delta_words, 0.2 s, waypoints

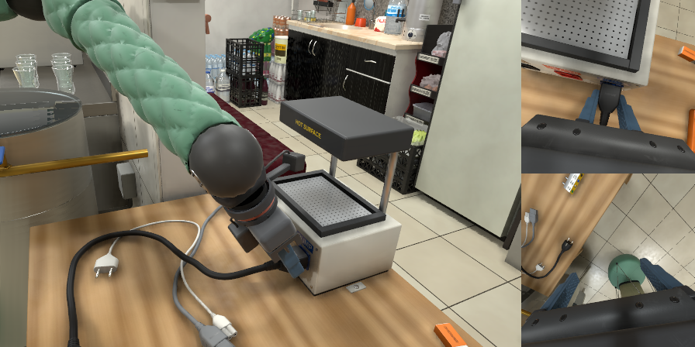R -266 150 141, 0 100 0, -23 0 -97, 110. L 60 382 483, 44 87 22, 45 0 -89, 32. Camera 435, 2 44 90, 100 -5 0

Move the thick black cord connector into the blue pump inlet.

R right 2 down 1 tipaway 0 L right 3 down 1 away 2 tipright 1 close 32
